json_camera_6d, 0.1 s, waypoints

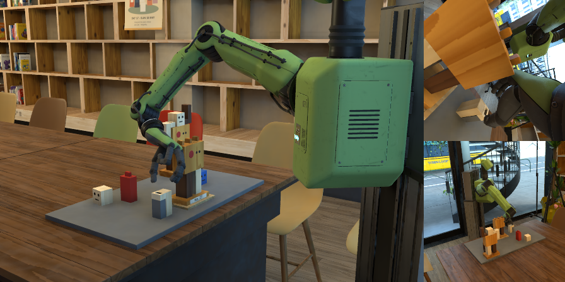R -126 98 1217, -14 93 -33, 84 -6 -53, 54, tips 15 12 125, 23 81 126, 6 81 126, -10 40 66. Base. Camera 470, 0 -98 -21
{"arm": {"position": [-0.126, 0.098, 1.217], "rotation": [0.517, 0.352, 0.780, 0.844, -0.061, -0.532], "gripper": 0.054, "thumb": [0.015, 0.012, 0.125], "index": [0.023, 0.081, 0.126], "middle": [0.006, 0.081, 0.126], "ring": [-0.010, 0.040, 0.066]}, "base": [0.000, 0.000, 0.000]}

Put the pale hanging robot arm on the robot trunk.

{"arm": {"position": [-0.126, 0.117, 1.221], "rotation": [0.521, 0.351, 0.778, 0.843, -0.070, -0.533], "gripper": 0.047, "thumb": [0.015, 0.015, 0.125], "index": [0.023, 0.080, 0.126], "middle": [0.006, 0.079, 0.126], "ring": [-0.010, 0.040, 0.067]}, "base": [0.000, 0.000, 0.000]}
